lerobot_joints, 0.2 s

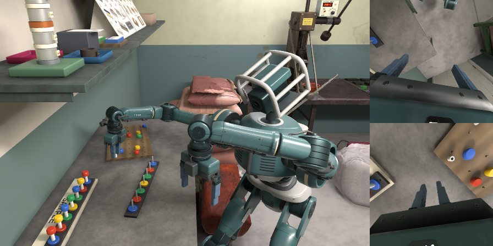R joints 95 82 -83 81 -97 101 65, 413 -576 79, 3 -10 -99, -92 -40 1, 26. L joints 124 12 -102 67 -58 99 -126, 492 43 232, 0 0 -100, 0 100 0, 110. Torso joints 238. Base. Camera 1004 509 752, -64 -66 -40, -72 70 0
{"right_j1.pos": 95.3, "right_j2.pos": 81.6, "right_j3.pos": -82.7, "right_j4.pos": 81.0, "right_j5.pos": -96.8, "right_j6.pos": 100.8, "right_j7.pos": 64.7, "right_grip.pos": 24, "left_j1.pos": 124.0, "left_j2.pos": 11.7, "left_j3.pos": -101.8, "left_j4.pos": 67.0, "left_j5.pos": -57.7, "left_j6.pos": 99.2, "left_j7.pos": -125.6, "left_grip.pos": 100, "t1.pos": 237.9, "forward.pos": 0.0, "left.pos": 0.0, "turn_left.pos": 0.0}

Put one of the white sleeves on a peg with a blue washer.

{"right_j1.pos": 94.8, "right_j2.pos": 82.2, "right_j3.pos": -81.8, "right_j4.pos": 70.5, "right_j5.pos": -95.9, "right_j6.pos": 101.8, "right_j7.pos": 55.9, "right_grip.pos": 19, "left_j1.pos": 124.0, "left_j2.pos": 11.7, "left_j3.pos": -101.9, "left_j4.pos": 66.9, "left_j5.pos": -57.7, "left_j6.pos": 99.2, "left_j7.pos": -125.6, "left_grip.pos": 100, "t1.pos": 237.9, "forward.pos": 0.0, "left.pos": -0.1, "turn_left.pos": 0.0}
